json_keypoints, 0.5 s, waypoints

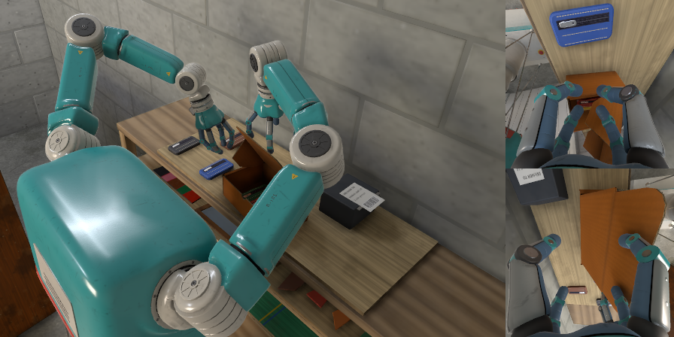R 473 33 251, 14 0 -99, -64 76 -9, 100, tips 0 -57 123, 57 0 123, 0 57 124, -57 0 123. L 435 203 140, 20 -35 -92, 77 64 -8, 30, tips 0 22 123, 22 0 123, 0 -22 123, -22 0 123. Base. Camera -191 -643 853, 53 60 -60, 76 -65 3
{"right": {"points": [455.9, 33.3, 369.8, 511.6, -12.3, 256.7, 434.8, 79.0, 245.4], "thumb": [0.0, -56.5, 123.4], "index": [56.5, 0.0, 123.3], "middle": [0.0, 56.7, 123.8], "ring": [-56.6, 0.0, 123.1]}, "left": {"points": [411.7, 244.8, 250.4, 454.4, 219.0, 138.4, 416.0, 187.1, 142.3], "thumb": [0.0, 21.6, 122.8], "index": [22.0, 0.0, 122.5], "middle": [0.0, -21.8, 122.9], "ring": [-21.8, 0.0, 122.7]}, "base": [0.0, 0.0, 0.000]}

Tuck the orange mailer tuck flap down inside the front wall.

{"right": {"points": [456.2, 33.2, 369.6, 512.4, -12.3, 256.5, 434.4, 78.5, 245.1], "thumb": [0.0, -55.9, 123.3], "index": [56.9, 0.0, 123.3], "middle": [0.0, 56.8, 122.8], "ring": [-57.0, 0.0, 123.0]}, "left": {"points": [469.1, 240.9, 203.4, 483.8, 199.5, 88.9, 445.9, 170.5, 105.7], "thumb": [0.0, 21.4, 122.8], "index": [22.9, 0.0, 122.7], "middle": [0.0, -22.2, 123.5], "ring": [-22.0, 0.0, 122.8]}, "base": [-0.4, 0.0, 0.000]}
